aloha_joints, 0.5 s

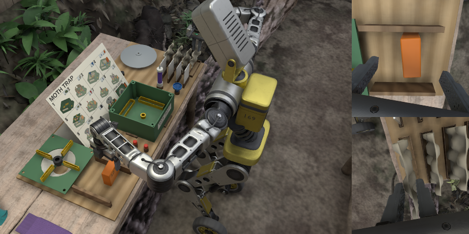R joints 91 88 -85 121 -87 95 -58, 331 -380 164, 0 0 -100, 100 1 0, 19. L joints 112 79 -112 102 -86 88 -80, 397 421 145, 1 0 -100, -98 20 -1, 96. Torso joints 348. Base. Camera -113 1003 1289, 24 -60 -76, -92 -40 3
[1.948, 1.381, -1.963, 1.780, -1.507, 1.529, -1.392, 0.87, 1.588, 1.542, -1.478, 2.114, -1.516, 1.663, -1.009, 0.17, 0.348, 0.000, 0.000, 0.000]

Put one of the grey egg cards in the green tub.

[1.948, 1.381, -1.962, 1.780, -1.506, 1.529, -1.393, 0.87, 1.806, 1.332, -1.408, 2.088, -1.316, 1.871, -0.644, 0.13, 0.348, 0.000, 0.000, 0.000]
